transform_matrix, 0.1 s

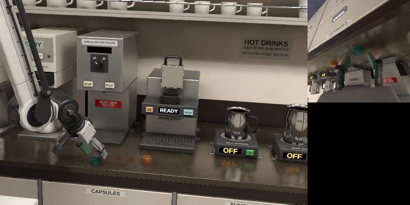R 452 -259 34, 58 -24 -78, 38 92 0, 56. Camera -783 -605 534, 96 12 -24, 14 -99 4
matrix: -0.717 0.382 0.584 0.452 0.297 0.924 -0.240 -0.259 -0.631 0.002 -0.776 0.034; gripper: 0.056

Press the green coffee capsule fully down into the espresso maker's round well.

matrix: -0.718 0.382 0.582 0.452 0.298 0.924 -0.238 -0.259 -0.629 0.002 -0.778 0.033
